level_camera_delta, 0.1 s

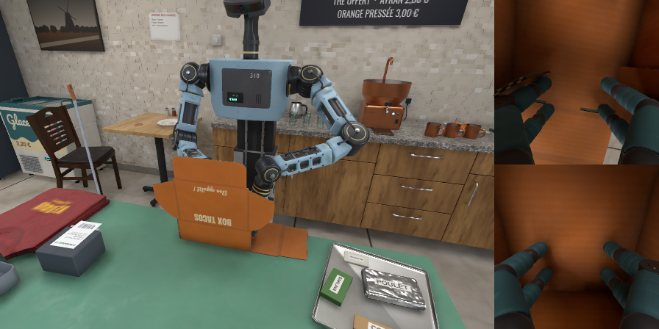R -137 567 730, 0 100 0, -20 0 -98, 63, tips 18 -41 132, 19 38 131, -19 38 131, -19 -39 131. L 17 552 716, -24 97 1, 6 0 100, 55, tips 19 35 131, 19 -36 131, -19 -36 131, -19 35 131. Base. Camera 1364, 1 41 91, 100 -2 0

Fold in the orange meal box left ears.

R499508501500500500498t501502500i500498500m500497500r500503500 L499500501500500500499t500500500m500500500r500501500 B500500500
